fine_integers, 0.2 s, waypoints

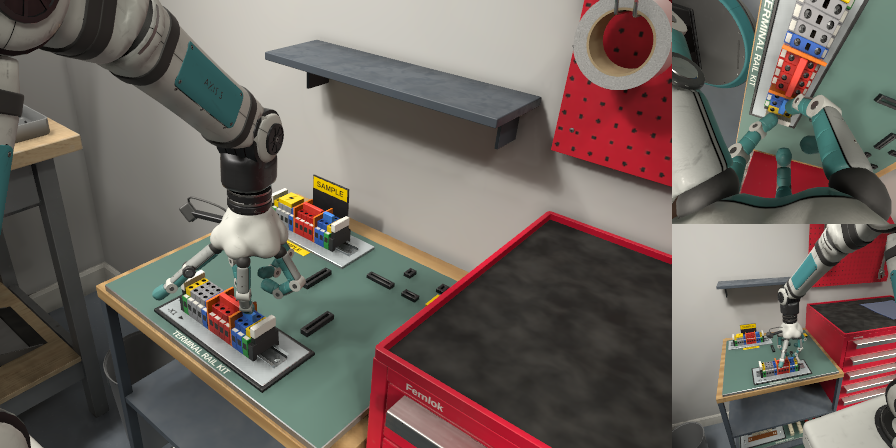R 509 110 103, -6 -1 -100, 78 -62 -4, 104, tips 0 -126 121, 15 -5 147, 16 22 108, -16 22 108, -15 -5 146. Base. Camera 4 -411 650, 70 51 -50, 61 -80 3
50863,11025,10257,-28119,-13560,852,10397,0,-12621,12115,1543,-467,14654,1566,2168,10812,-1596,2178,10824,-1536,-466,14630,0,0,0

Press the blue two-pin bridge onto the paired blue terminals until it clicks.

50916,11056,10262,-25338,-18410,355,10387,0,-12615,12126,1558,-461,14652,1569,2179,10805,-1599,2188,10817,-1553,-461,14629,-6,1,0
